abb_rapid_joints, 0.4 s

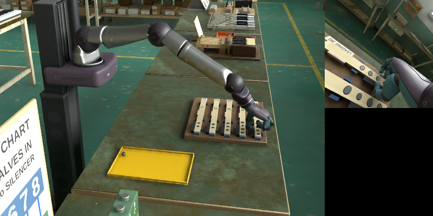R joints 14 80 0 37 20 29 -30, 812 -144 846, 0 0 -100, 100 2 0, 16, tips 17 25 106, 17 69 108, 6 44 73, -10 40 62, -22 39 58. Torso joints 738. Base. Camera 697 -1621 1621, -17 89 -42, 98 18 0
MoveAbsJ [14.3,80.1,0.0,36.7,19.9,28.5,-30.3], vmax, fine, tool0;
g_MoveTo 16.3;
Set_thumb [16.7,25.0,106.0];
Set_index [17.3,69.0,107.9];
Set_middle [5.9,43.5,73.0];
Set_ring [-10.0,40.1,62.5];
Set_little [-21.5,39.4,57.9];
Set_torso [738.2];
Set_base [0.0,0.0,0.0];

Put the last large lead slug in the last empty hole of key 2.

MoveAbsJ [14.2,71.2,-2.1,51.1,20.8,22.2,-26.4], vmax, fine, tool0;
g_MoveTo 15.7;
Set_thumb [16.6,25.0,105.8];
Set_index [17.3,68.9,107.9];
Set_middle [5.7,43.6,73.6];
Set_ring [-9.9,40.0,65.8];
Set_little [-21.5,39.4,59.9];
Set_base [-0.1,0.0,0.0];
